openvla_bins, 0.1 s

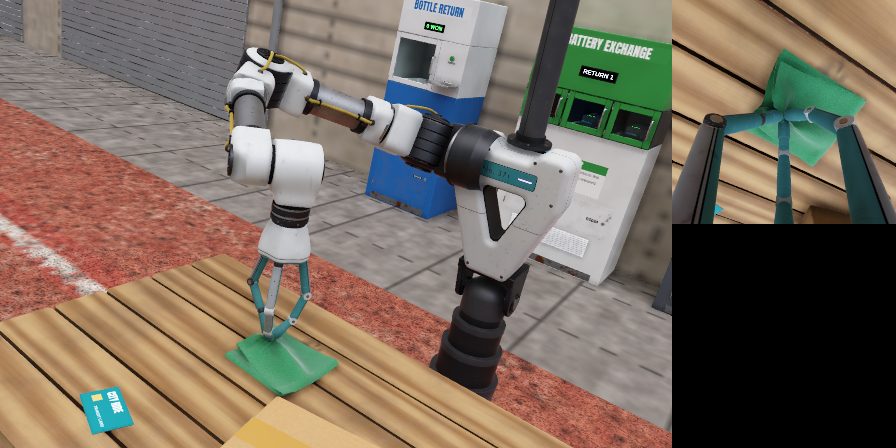R -108 181 997, -17 92 36, 78 35 -52, 1, tips 0 -8 198, 6 3 200, -6 3 200. Base. Camera 589, 17 -92 -36

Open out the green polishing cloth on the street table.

128 128 128 128 128 128 15 128 128 128 128 128 128 128 128 128 128 128 128
